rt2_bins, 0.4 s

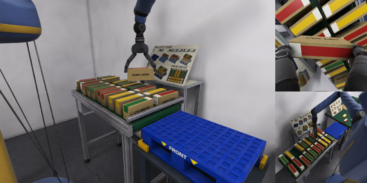R 589 -481 212, 1 0 -100, -48 88 0, 152, tips 0 -97 173, 15 100 172, -15 100 172. Base. Camera -343 -879 372, 87 39 -30, 41 -91 -2

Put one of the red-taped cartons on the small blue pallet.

0 81 48 129 128 128 90 0 128 128 128 128 128 128 128 128 128 128 128 128
